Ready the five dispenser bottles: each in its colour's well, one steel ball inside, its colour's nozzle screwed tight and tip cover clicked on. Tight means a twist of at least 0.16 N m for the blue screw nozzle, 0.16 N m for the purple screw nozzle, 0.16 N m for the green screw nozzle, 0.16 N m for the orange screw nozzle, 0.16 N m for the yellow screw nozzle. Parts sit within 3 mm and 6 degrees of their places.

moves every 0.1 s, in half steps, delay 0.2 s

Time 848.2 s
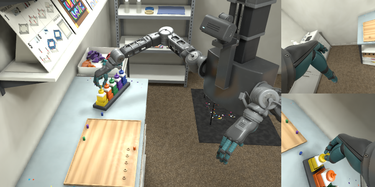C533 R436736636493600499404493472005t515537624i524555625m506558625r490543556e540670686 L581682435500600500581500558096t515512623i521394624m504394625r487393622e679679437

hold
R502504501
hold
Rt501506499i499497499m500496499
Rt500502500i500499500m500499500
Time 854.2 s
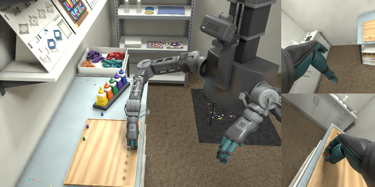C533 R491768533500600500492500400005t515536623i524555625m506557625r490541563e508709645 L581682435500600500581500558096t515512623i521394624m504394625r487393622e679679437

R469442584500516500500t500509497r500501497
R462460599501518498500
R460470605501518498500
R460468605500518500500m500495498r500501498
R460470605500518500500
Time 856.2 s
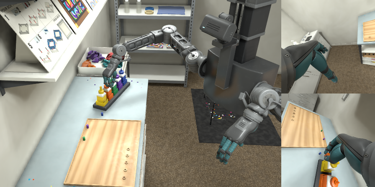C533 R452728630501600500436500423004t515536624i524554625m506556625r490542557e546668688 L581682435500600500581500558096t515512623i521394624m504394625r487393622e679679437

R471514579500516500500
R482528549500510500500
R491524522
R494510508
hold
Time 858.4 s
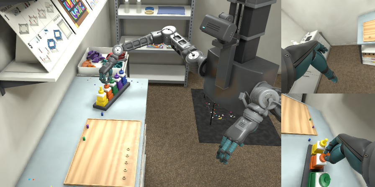C533 R442738653496600497426495433004t515536624i524554625m506556625r490542557e546670688 L581682435500600500581500558096t515512623i521394624m504394625r487393622e679679437

R502506501t500507498i499496499m500496498r500501499
R502504501t500502500i500499500m500498500r500500499
Rt500499500i500501500m500501500r500499500
R503498499t500497500i500503500m500503500r500499501
R502476496t500495500i500505500m500505500r500500501
R498450488t500490500i500514500m500512500r500499504
R487442458500496500500t500493500m500510500r500499505
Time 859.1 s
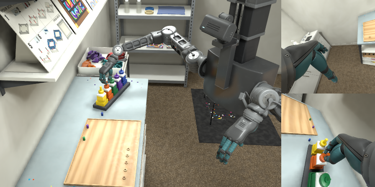C533 R442738653496600497426495433009t515533624i524556625m506559625r490542557e546670688 L581682435500600500581500558096t515512623i521394624m504394625r487393622e679679437

R480452424501492498500i500508500m500506500r500499505
R474472398501492498500r500499505
R472490392503492499500r500499504
R472506391503490499500
R472516391500490500500
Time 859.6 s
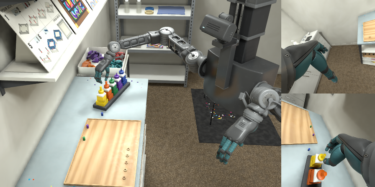C533 R438727636497600498429496430028t515525624i524569625m506569625r490540564e541671686 L581682435500600500581500558096t515512623i521394624m504394625r487393622e679679437

R474526391500492500500r500500501
R473532395500492500500
R473538395501492498500
R475540396501490498500
R474542398502490501500
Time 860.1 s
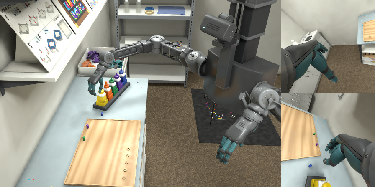C533 R432732608498600498435497424029t515525624i524569625m506569625r490540566e525681676 L581682435500600500581500558096t515512623i521394624m504394625r487393622e679679437

R474542398502492501500
R474542398500492500500
R474542398500492500500
R474540398502492501500e454530413
R475542396503492499500e459526407
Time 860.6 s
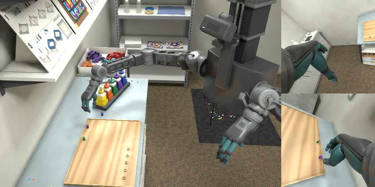C533 R426743581499600499441499419029t515525624i524569625m506569625r490540566e511694659 L581682435500600500581500558096t515512623i521394624m504394625r487393622e679679437

R474542398500492500500e463524402
R475546405500492500500
R482546429502494501500
R490544457
R494530482
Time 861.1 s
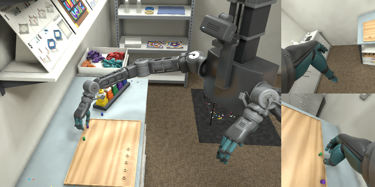C533 R420755556501600500448500415029t515525624i524569625m506569625r490540566e502701634 L581682435500600500581500558096t515512623i521394624m504394625r487393622e678679437

R498514495
hold
hold
R500500500
hold
hold
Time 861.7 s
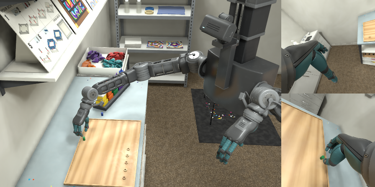C533 R419760552500600501448501415029t515525624i524569625m506569625r490540566e501704627 L581682435500600500581500558096t515512623i521394624m504394625r487393622e679679437

R501520498498498499500
R501538498
R501548498
R501540498499500502500t500504500i499496500m500496500
R500526500
R500512500i500496500m500496500
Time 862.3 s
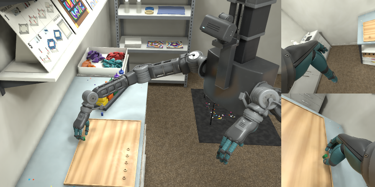C533 R419767551501600500449500414028t515525624i524569625m506569625r490540566e502706625 L581682435500600500581500558096t515512623i521394624m504394625r487393622e679679437

Rt500503500i500496500m500496500
Rt500503500i500496500m500496500
Rt500503500i500496500m500496500
Rt500503500i500496500m500496500
Rt500503500i500496500m500496500
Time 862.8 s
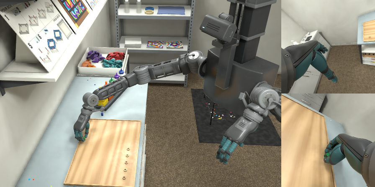C533 R419770551500600500449500414016t515531624i524562625m506562625r490540566e502708624 L581682435500600500581500558096t515512623i521394624m504394625r487393622e679679437

Rt500503500i500495500m500496500
Rt500503500i500495500m500496500
Rt500499500i500495500m500496500
Rt500502499i500499499m500500499
Rt501508498i499498499m500499499r500500498
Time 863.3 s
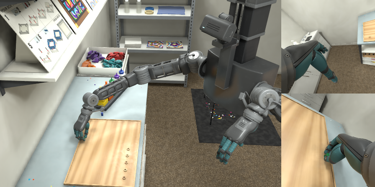C533 R419770551500600500449500414008t515534624i524556626m506556625r490540566e502708624 L581682435500600500581500558096t515512623i521394624m504394625r487393622e679679437

R499496502t501513496i499497498m500497498r500500497
R502474505
R505450515500502500500t501510497i499494498m500494498r500500497
R510436543500506500500r500500497
R518436571500508500500m500494497
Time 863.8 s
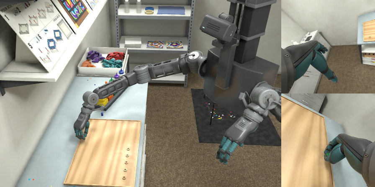C533 R419766552500600500449499414005t515536623i524556625m506557625r490540563e502707625 L581682435500600500581500558096t515512623i521394624m504394625r487393622e679679437

R525442589501508498500r500501497
R528448594499508497500e529462597
R528452594498508499500
R527452596500510500500r500501498
R527452596501510498500
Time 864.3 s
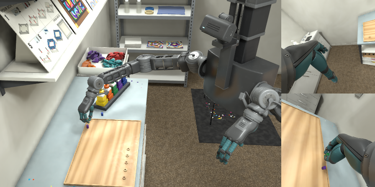C533 R424751572500600500443500418005t515536624i524555625m506556625r490541559e506700646 L581682435500600500581500558096t515512623i521394624m504394625r487393622e679679437

R525450595501508498500
R527452596501508498500r500501498
R527452596500510500500
R527452596500510500500
R527452596498508499500
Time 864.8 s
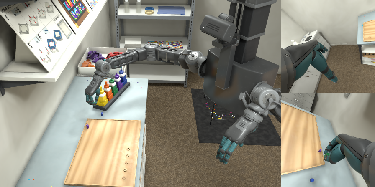C533 R431738597500600500436500423005t515536624i524555625m506556625r490542556e517689667 L581682435500600500581500558096t515512623i521394624m504394625r487393622e679679437

R527454596499508497500
R528460599501510498500
R529470601501510498500
R527482605500510500500
R529492606500510500500
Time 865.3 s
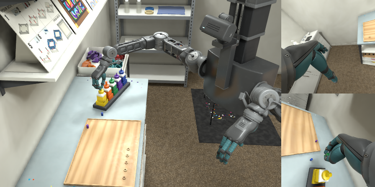C533 R437727622500600500430500429005t515536624i524555625m506556625r490543555e531676681 L581682435500600500581500558096t515512623i521394624m504394625r487393622e679679437

R529496606500510500500e559474525
R531500606501510498500e554480521
R529502606501510498500e551484517
R529504606501510498500e546490515
R527508600500510500500
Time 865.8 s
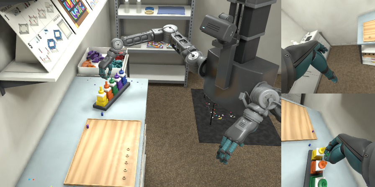C533 R445725650500600500423500436005t515536624i524555625m506556625r490543555e547668688 L581682435500600500581500558096t515512623i521394624m504394625r487393622e678679437

R520520576500508500500
R513530547
R507524520501502498500
hold
R499502502
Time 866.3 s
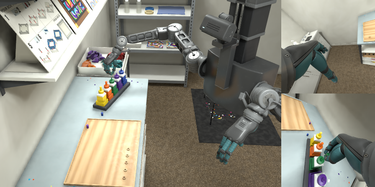C533 R449730669500600500420500441005t515536624i524555625m506556625r490543555e555667691 L581682435500600500581500558096t515512623i521394624m504394625r487393622e679679437

hold
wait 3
R500506500496500505500
R500510500492500508500
R503514499493500506500
R501516498494500504500
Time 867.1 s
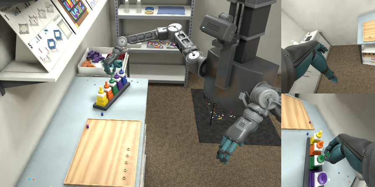C533 R449730670499600499419499441005t515536624i524555625m506556625r490543555e556667691 L581682435500600500581500558096t515512623i521394624m504394625r487393622e679679437

R500516500
R500516500
R500516500499500502500
R500518500
R500518500
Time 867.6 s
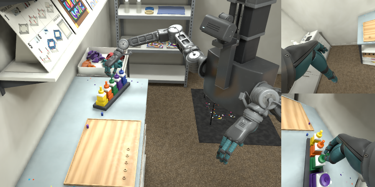C533 R449734670496600495419494441005t515536624i524555625m506556625r490543555e557669692 L581682435500600500581500558096t515512623i521394624m504394625r487393622e679679437

R500516500
R500510500
hold
hold
Rt500505499i499498499m500498499
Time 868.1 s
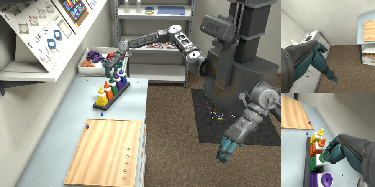C533 R449738670495600494419493441005t515535624i524555625m506556624r490543555e556670692 L581682435500600500581500558096t515512623i521394624m504394625r487393622e679679437

R503504499t500501500i500501500m500499500
R503502499t500498500i500502500m500502500
R500498500t500496500i500504500m500504500
R499476497t500490500i500513500m500511500r500499503
R496452490500498500500t500490500m500512500r500499505
R488444462501492498500t500495500i500508500m500507500r500499506
R475454431503484499500r500499506
R467472408503478499500m500500501r500499505
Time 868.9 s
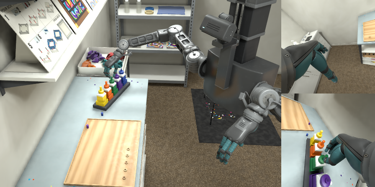C533 R449733669495600494420493441025t515526624i524566625m506566625r490542558e557669692 L581682435500600500581500558096t515512623i521394624m504394625r487393622e679679437

R464488400503476499500r500499504
R463498398503476499500
R464500396502476501500
R463502398502478501500
R462506399503478499500
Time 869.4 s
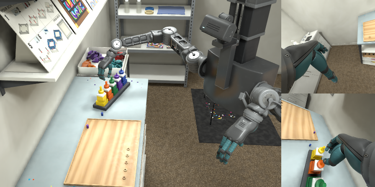C533 R442726646497600496432495427029t515525624i524569625m506569626r490540566e544672688 L581682435500600500581500558096t515512623i521394624m504394625r487393622e678679437

R464518400503476499500
R465530403502476501500
R468544406502478501500
R468550411503480499500
R468554412503480499500
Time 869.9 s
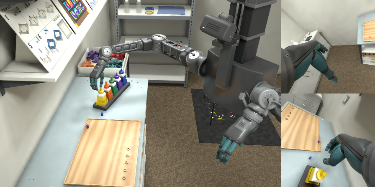C533 R433730620499600498449497414029t515525624i524569625m506569626r490540566e526681677 L581682435500600500581500558096t515512623i521394624m504394625r487393622e678679437

R468556412502480501500
R468556411502480501500
R469556413503480499500
R469556413503482499500
R471558420502482501500
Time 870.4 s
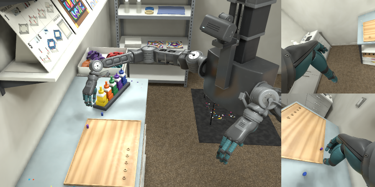C533 R425744597500600499465499406029t515525624i524569625m506569626r490540566e511692659 L581682435500600500581500558096t515512623i521394624m504394625r487393622e678679437

R479554441502486501500
R488548467
R494530489500498500500
R499514497
hold
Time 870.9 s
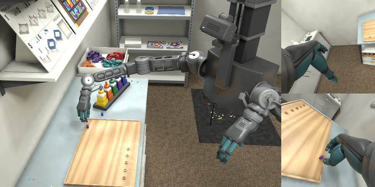C533 R419758579501600501478501402029t515525624i524569625m506569626r490540566e503700638 L581682435500600500581500558096t515512623i521394624m504394625r487393622e678679437

hold
hold
hold
hold
R501520498
R503538497499500502500e501508498
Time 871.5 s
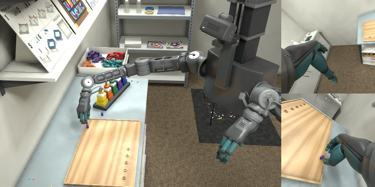C533 R419760579501600500478500402029t515525624i524569625m506569626r490540566e503701637 L581682435500600500581500558096t515512623i521394624m504394625r487393622e679679437

R503546497
R502538501t500504500i500495500m500494500
R500526500
R501512498t500504500i499495500m500494499
Rt500504500i499495500m500494499
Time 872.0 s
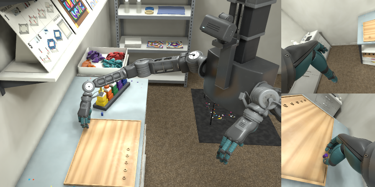C533 R420768579500600500478500402027t515526624i524568625m506567626r490540566e503703636 L581682435500600500581500558096t515512623i521394624m504394625r487393622e679679437

R500500500i500495500m500495500
Rt500503500i500495500m500496500
Rt500504500i500495500m500496500
Ri500495500m500495500
Rt500504500i500495500m500495500
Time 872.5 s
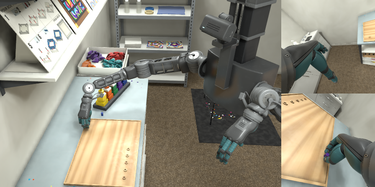C533 R420769579500600500478500402012t515532624i524559625m506558625r490540566e503704636 L581682435500600500581500558096t515512623i521394624m504394625r487393622e679679437

Rt500502499i500499499m500500499
Rt500507498i499498499m500499499r500500499
Rt501511496i499496498m500497497r500500497
Rt501511497i499495498m499495498
R500496500i499494498m499494498r500500497
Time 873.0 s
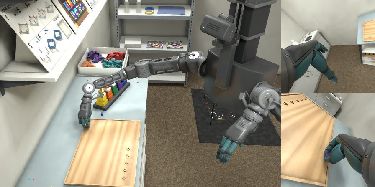C533 R420769579500600500478500402007t515534624i524556625m506556625r490540566e503704636 L581682435500600500581500558096t515512623i521394624m504394625r487393622e679679437

R500474500t501510497r500500497
R499448502
R504424517500504500500r500501497
R512414538500508500500
R522420561500514500500i498494498m500495497r500501497
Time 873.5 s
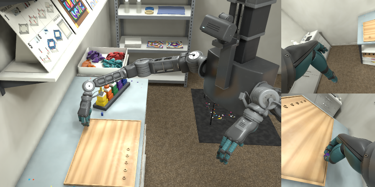C533 R420764579500600500478500402005t515535624i524556625m506555625r490540561e503702637 L581682435500600500581500558096t515512623i521394624m504394625r487393622e679679437

R528432577501518498500
R532440583501520498500
R531438585498520499500r500501498
R531438585498518499500
R531440585501518498500
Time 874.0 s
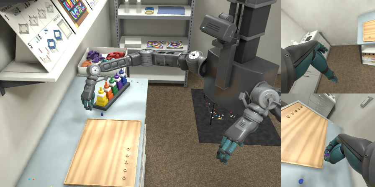C533 R425745594500600501466501406005t515535624i523556626m506555625r490541557e510693658 L581682435500600500581500558096t515512623i521394624m504394625r487393622e679679437

R531442585501520498500
R532446589498520499500
R534456595498522499500
R535470597500522500500e566462550
R536484600501524498500e566468543
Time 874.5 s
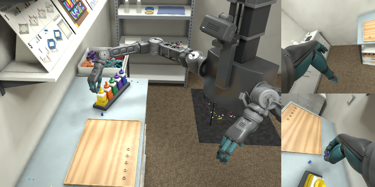C533 R433729617500600500450500413005t515535624i523556626m506555625r490542556e524682675 L581682435500600500581500558096t515512623i521394624m504394625r487393622e679679437

R537494602501524498500
R539500603500524500500
R539502603500522500500
R537500602500524500500
R535500602501524498500
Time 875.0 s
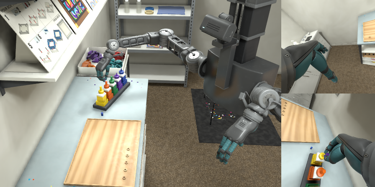C533 R442725643500600500433500426005t515535624i523556626m506555625r490542556e542672687 L581682435500600500581500558096t515512623i521394624m504394625r487393622e679679437

R537502602501524498500
R539502603500524500500
R539504603500524500500
R535508597500522500500
R524520571500516500500
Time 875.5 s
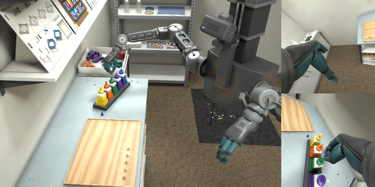C533 R451725670500600500418500442005t515535624i523556626m506555625r490542556e558667692 L581682435500600500581500558096t515512623i521394624m504394625r487393622e679679437

R515530541500510500500
R506524518
R501510507
hold
R500502500
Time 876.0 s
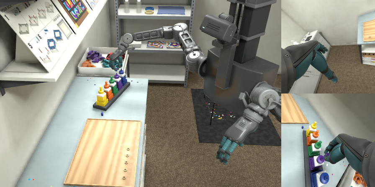C533 R456730686500600500412500453005t515535624i523556626m506555625r490542556e564667693 L581682435500600500581500558096t515512623i521394624m504394625r487393622e679679437

hold
hold
hold
R503504499497502503500
R503508499493502506500
R503512499491500505500
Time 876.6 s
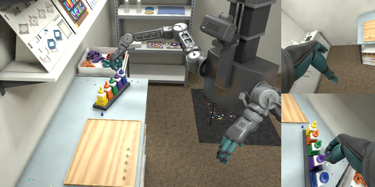C533 R456730687500600500412500453005t515535624i523556626m506555625r490542556e564667693 L581682435500600500581500558096t515512623i521394624m504394625r487393622e679679437

R503512499491500505500
R502514501
R502516501
R498516499
R498518499
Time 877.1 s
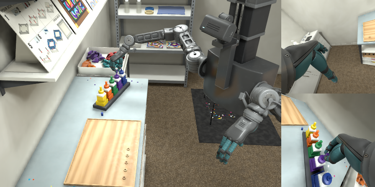C533 R457733686496600494411494454005t515535624i523556626m506555625r490542556e566670694 L581682435500600500581500558096t515512623i521394624m504394625r487393622e679679437

R500518500
R500516500
R500510500
hold
hold
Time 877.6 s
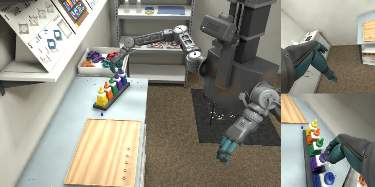C533 R456737686496600494411494454005t515535624i523556626m506555625r490542556e565671694 L581682435500600500581500558096t515512623i521394624m504394625r487393622e679679437

Rt500505499i499497499m500498500
R503504499t500499500i500499500m500499500
Rt500498500i500502500m500502500
R503498499t500496500i500504500m500504500
R501476498t500490500i501513500m500513500r500499502
R498452490t500491500i500512500m500513500r500499505
R489446460501498498500t500496500i500507500m500508500r500498506
R478454428r500498506
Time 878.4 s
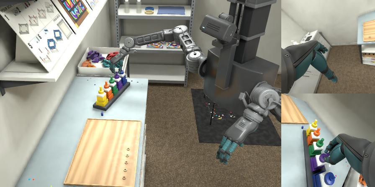C533 R457736686496600494411494454016t515530624i524562626m506560625r490542556e566671694 L581682435500600500581500558096t515512623i521394624m504394625r487393622e679679437

R471474403503498499500r500499505
R469490398503498499500
R469498394503498499500r500501502
R469498394
R471498394503498499500
